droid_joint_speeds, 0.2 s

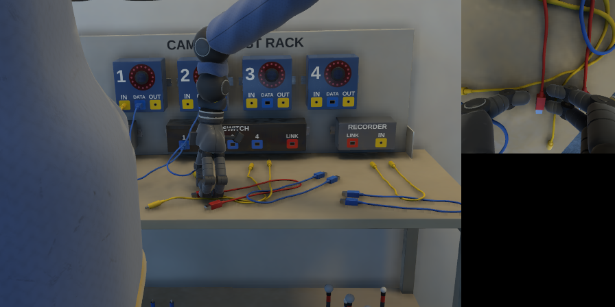R joints 95 43 -123 98 -59 7 -49, 729 -291 804, -10 10 -99, -97 -24 7, 25, tips 0 -25 158, 15 23 160, -15 23 160. Torso joints 747. Camera -501 -284 1294, 95 -5 -30, -6 -100 -3

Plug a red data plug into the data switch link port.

[0.00, 0.00, 0.00, 0.00, 0.00, 0.00, 0.00, 0.85, 0.000, 0.005, 0.004, 0.000, -0.010, -0.001, 0.000, -0.009, 0.000, 0.000]
